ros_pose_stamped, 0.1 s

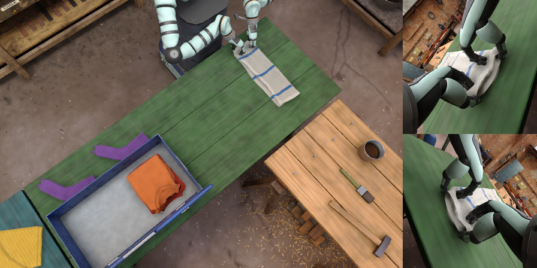R 450 -36 16, 4 0 -100, 91 40 4, 29, tips 13 20 104, 17 62 105, 3 62 105. L 457 51 16, 3 0 -100, -91 41 -3, 26, tips 13 -23 105, 18 -61 105, 3 -61 105. Base. Camera 1062 -801 1470, -23 21 -95, 62 79 2
right_pose: {position: {x: 0.4504, y: -0.0356, z: 0.0156}, orientation: {x: 0.546, y: 0.837, z: 0.012, w: 0.015}}
right_gripper: {position: 0.0289}
right_thumb: {thumb_x: 0.0131, thumb_y: 0.0203, thumb_z: 0.1042}
right_index: {index_x: 0.0174, index_y: 0.0620, index_z: 0.1053}
right_middle: {middle_x: 0.0032, middle_y: 0.0615, middle_z: 0.1052}
left_pose: {position: {x: 0.4567, y: 0.0508, z: 0.0156}, orientation: {x: -0.543, y: 0.839, z: -0.010, w: 0.013}}
left_gripper: {position: 0.0256}
left_thumb: {thumb_x: 0.0129, thumb_y: -0.0228, thumb_z: 0.1046}
left_index: {index_x: 0.0176, index_y: -0.0614, index_z: 0.1054}
left_middle: {middle_x: 0.0034, middle_y: -0.0608, middle_z: 0.1048}
base: {forward: 0.0000, left: 0.0000, turn_left: 0.000}

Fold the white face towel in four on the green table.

right_pose: {position: {x: 0.4505, y: -0.0360, z: 0.0119}, orientation: {x: 0.547, y: 0.837, z: 0.007, w: 0.012}}
right_gripper: {position: 0.0217}
right_thumb: {thumb_x: 0.0131, thumb_y: 0.0233, thumb_z: 0.1042}
right_index: {index_x: 0.0174, index_y: 0.0578, index_z: 0.1053}
right_middle: {middle_x: 0.0032, middle_y: 0.0567, middle_z: 0.1051}
left_pose: {position: {x: 0.4576, y: 0.0509, z: 0.0131}, orientation: {x: -0.543, y: 0.839, z: -0.006, w: 0.011}}
left_gripper: {position: 0.0071}
left_thumb: {thumb_x: 0.0129, thumb_y: -0.0268, thumb_z: 0.1046}
left_index: {index_x: 0.0176, index_y: -0.0563, index_z: 0.1054}
left_middle: {middle_x: 0.0034, middle_y: -0.0567, middle_z: 0.1048}
base: {forward: -0.0001, left: 0.0000, turn_left: 0.000}
